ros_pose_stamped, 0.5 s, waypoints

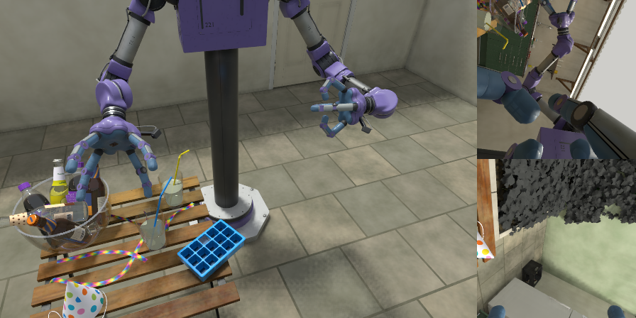R 724 -415 336, 91 -5 -42, 33 -54 77, 195, tips 0 -118 174, 119 0 174, 0 119 174, -119 0 174. L 511 216 336, 2 -100 8, 88 5 47, 15, tips 0 0 179, 35 0 132, 0 -34 132, -34 0 132. Camera 1349 -255 867, -76 19 -63, 24 97 0
right_pose: {position: {x: 0.7244, y: -0.4154, z: 0.3359}, orientation: {x: 0.745, y: 0.391, z: 0.465, w: 0.274}}
right_gripper: {position: 0.1954}
right_thumb: {thumb_x: 0.0000, thumb_y: -0.1185, thumb_z: 0.1736}
right_index: {index_x: 0.1186, index_y: 0.0000, index_z: 0.1739}
right_middle: {middle_x: 0.0000, middle_y: 0.1186, middle_z: 0.1739}
right_ring: {ring_x: -0.1186, ring_y: 0.0000, ring_z: 0.1739}
left_pose: {position: {x: 0.5110, y: 0.2159, z: 0.3365}, orientation: {x: 0.577, y: 0.354, z: -0.375, w: 0.634}}
left_gripper: {position: 0.0147}
left_thumb: {thumb_x: 0.0000, thumb_y: -0.0002, thumb_z: 0.1785}
left_index: {index_x: 0.0346, index_y: -0.0002, index_z: 0.1325}
left_middle: {middle_x: 0.0001, middle_y: -0.0345, middle_z: 0.1317}
left_ring: {ring_x: -0.0341, ring_y: 0.0001, ring_z: 0.1321}

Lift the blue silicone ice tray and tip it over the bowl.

right_pose: {position: {x: 0.7889, y: -0.2570, z: 0.2614}, orientation: {x: 0.876, y: 0.358, z: 0.308, w: 0.098}}
right_thumb: {thumb_x: 0.0000, thumb_y: -0.1183, thumb_z: 0.1735}
right_index: {index_x: 0.1189, index_y: 0.0000, index_z: 0.1737}
right_middle: {middle_x: 0.0000, middle_y: 0.1189, middle_z: 0.1737}
right_ring: {ring_x: -0.1189, ring_y: 0.0000, ring_z: 0.1738}
left_pose: {position: {x: 0.5817, y: 0.1323, z: 0.3266}, orientation: {x: 0.405, y: 0.338, z: -0.558, w: 0.640}}
left_gripper: {position: 0.0148}
left_thumb: {thumb_x: 0.0000, thumb_y: 0.0002, thumb_z: 0.1783}
left_index: {index_x: 0.0347, index_y: -0.0002, index_z: 0.1324}
left_middle: {middle_x: 0.0001, middle_y: -0.0350, middle_z: 0.1322}
left_ring: {ring_x: -0.0342, ring_y: 0.0001, ring_z: 0.1323}
